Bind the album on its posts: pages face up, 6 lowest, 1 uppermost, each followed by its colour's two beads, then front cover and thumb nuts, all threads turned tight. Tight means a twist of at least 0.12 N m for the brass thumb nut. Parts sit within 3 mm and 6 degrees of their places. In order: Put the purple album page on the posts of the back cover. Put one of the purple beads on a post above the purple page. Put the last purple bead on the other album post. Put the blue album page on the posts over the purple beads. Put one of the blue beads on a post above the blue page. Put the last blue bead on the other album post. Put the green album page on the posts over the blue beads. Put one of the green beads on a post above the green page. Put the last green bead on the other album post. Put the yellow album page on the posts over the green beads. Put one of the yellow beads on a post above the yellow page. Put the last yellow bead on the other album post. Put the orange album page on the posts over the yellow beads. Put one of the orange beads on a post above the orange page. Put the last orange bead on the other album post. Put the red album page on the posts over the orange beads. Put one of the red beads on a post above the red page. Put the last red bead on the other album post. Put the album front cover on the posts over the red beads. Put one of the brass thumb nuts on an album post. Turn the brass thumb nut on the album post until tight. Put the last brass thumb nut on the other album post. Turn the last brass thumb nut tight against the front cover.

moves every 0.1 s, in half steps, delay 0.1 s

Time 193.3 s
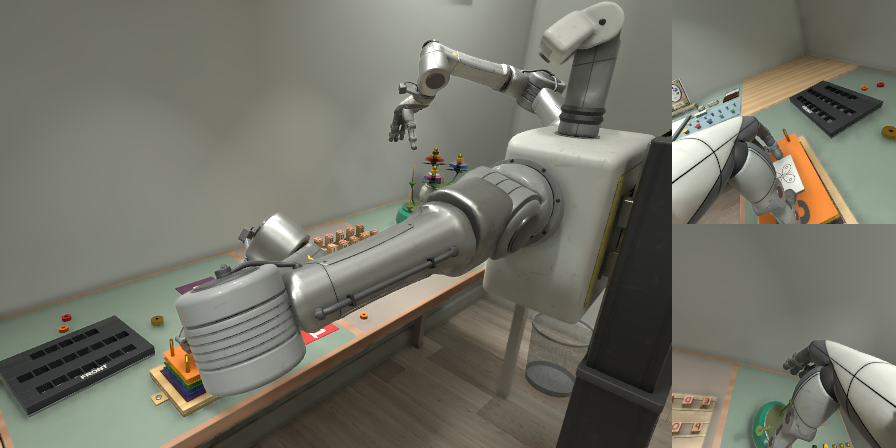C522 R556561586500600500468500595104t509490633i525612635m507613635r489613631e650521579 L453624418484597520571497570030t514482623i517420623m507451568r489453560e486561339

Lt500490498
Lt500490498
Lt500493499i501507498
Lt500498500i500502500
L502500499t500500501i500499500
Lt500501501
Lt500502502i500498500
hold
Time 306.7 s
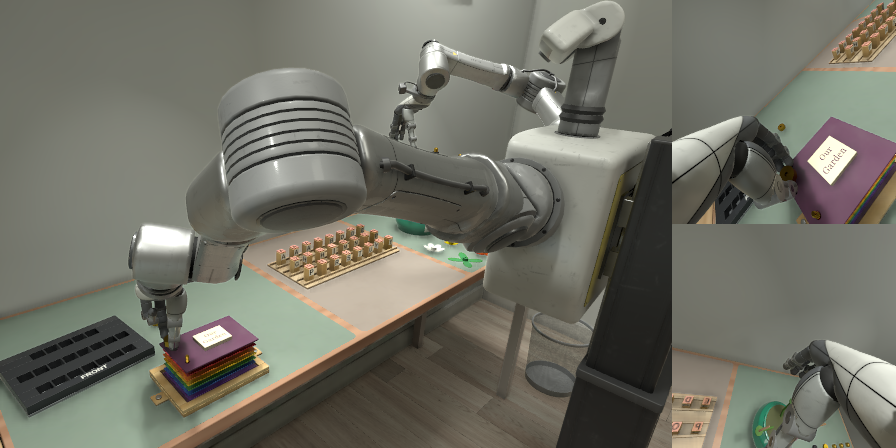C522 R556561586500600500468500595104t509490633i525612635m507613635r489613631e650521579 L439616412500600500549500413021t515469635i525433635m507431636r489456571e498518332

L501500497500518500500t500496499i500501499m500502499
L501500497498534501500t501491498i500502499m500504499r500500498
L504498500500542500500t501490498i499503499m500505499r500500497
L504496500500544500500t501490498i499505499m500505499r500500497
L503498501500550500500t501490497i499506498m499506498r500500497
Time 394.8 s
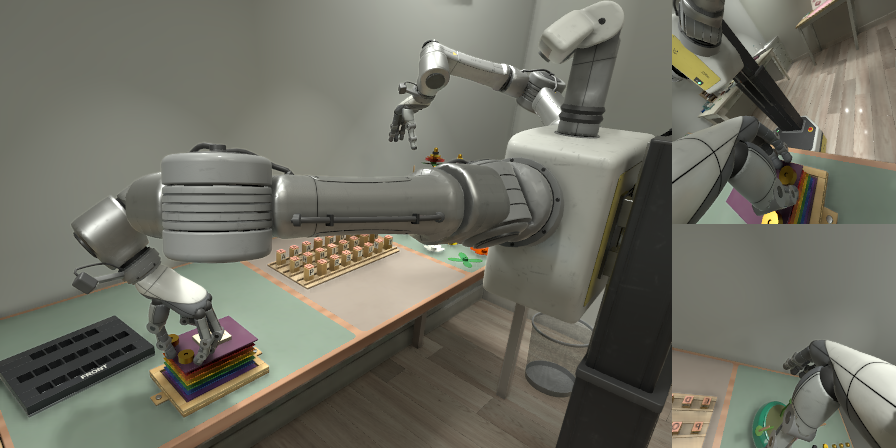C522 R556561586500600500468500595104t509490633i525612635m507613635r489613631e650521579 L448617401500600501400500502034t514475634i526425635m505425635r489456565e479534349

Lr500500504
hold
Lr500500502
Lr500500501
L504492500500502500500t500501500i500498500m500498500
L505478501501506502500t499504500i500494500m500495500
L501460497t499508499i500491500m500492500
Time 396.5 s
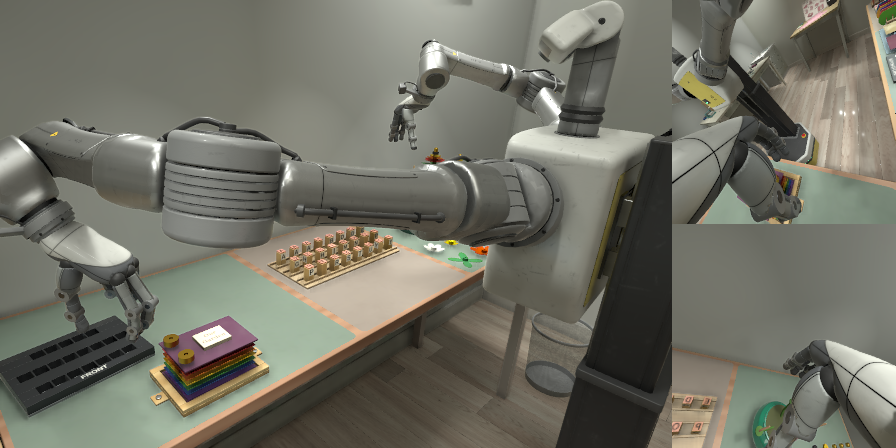C522 R556561586500600500468500595104t509490633i525612635m507613635r489613631e650521579 L429591380500600502400500504059t512487634i526411636m507412635r489457571e480529349

L496490493e494496510
L500496496e493500509
Le495498508
L503498501
hold
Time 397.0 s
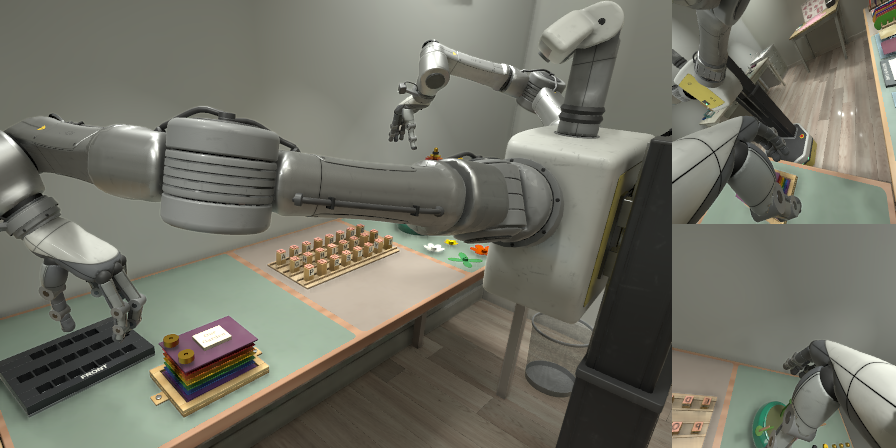C522 R556561586500600500468500595104t509490633i525612635m507613635r489613631e650521579 L427589378500600501400500504059t512487634i526411636m507412635r489457571e480527350

hold
hold
hold
hold
hold
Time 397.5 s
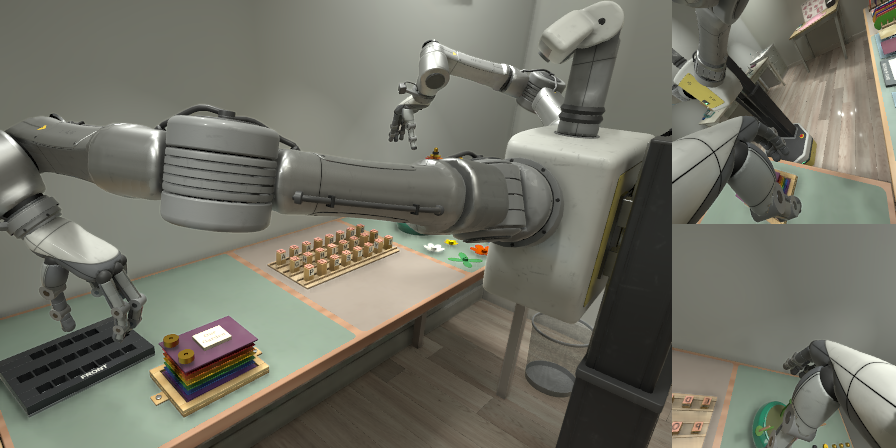C522 R556561586500600500468500595104t509490633i525612635m507613635r489613631e650521579 L427589378500600501400500504059t512487634i526411636m507412635r489457571e480527350

hold
hold
hold
hold
hold
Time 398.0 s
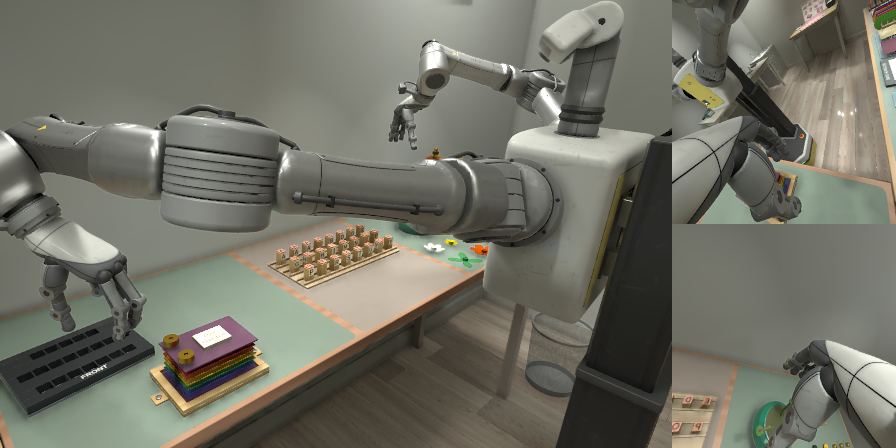C522 R556561586500600500468500595104t509490633i525612635m507613635r489613631e650521579 L427589378500600501400500504059t512487634i526411636m507412635r489457571e480527350

done
